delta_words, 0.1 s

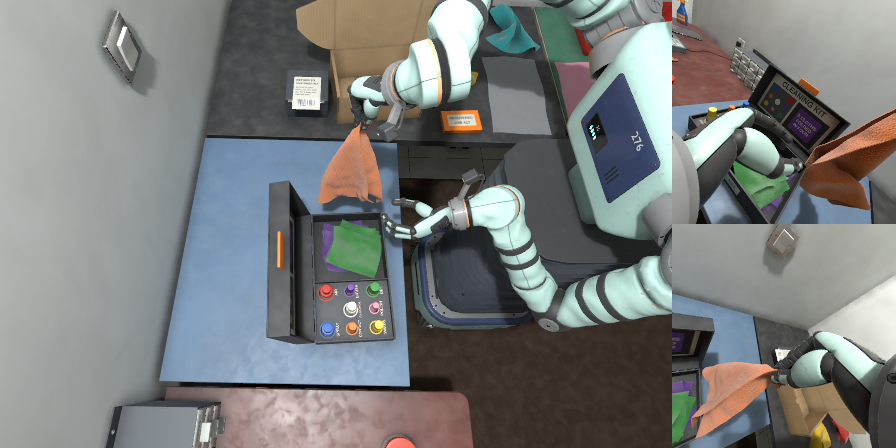R 56 508 403, 0 100 0, -68 0 74, 0, tips 14 36 105, 18 42 106, 4 38 106. L 127 674 313, -77 32 55, 53 -16 83, 24, tips 13 -21 105, 18 -58 106, 3 -58 105. Base. Camera 870, 2 92 39, 100 -2 0

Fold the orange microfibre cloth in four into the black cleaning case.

R right 0t502527488i498481491m500492495 L left 6 down 1 near 2 tipaway 4 ccw 1 tipright 3 close 1t500500500m500500500 B500500500
